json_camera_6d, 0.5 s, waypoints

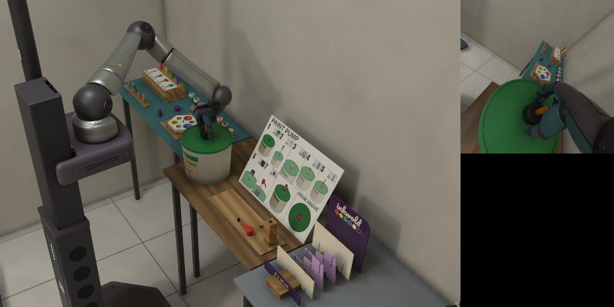R -95 -88 2280, 1 82 57, -46 -51 73, 56, tips 15 11 125, 24 82 125, 6 82 126, -10 40 66, -22 39 59. Base. Camera 1439, 0 -82 -58
{"arm": {"position": [-0.095, -0.088, 2.280], "rotation": [-0.888, 0.268, -0.374, -0.460, -0.505, 0.730], "gripper": 0.056, "thumb": [0.015, 0.011, 0.125], "index": [0.024, 0.082, 0.125], "middle": [0.006, 0.082, 0.126], "ring": [-0.010, 0.040, 0.066], "little": [-0.022, 0.039, 0.059]}, "base": [0.000, 0.000, 0.000]}

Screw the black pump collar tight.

{"arm": {"position": [-0.094, -0.086, 2.278], "rotation": [0.066, 0.573, -0.817, -0.998, 0.046, -0.048], "gripper": 0.056, "thumb": [0.015, 0.011, 0.125], "index": [0.024, 0.083, 0.125], "middle": [0.006, 0.082, 0.126], "ring": [-0.010, 0.041, 0.065], "little": [-0.021, 0.038, 0.058]}, "base": [0.000, 0.000, 0.000]}
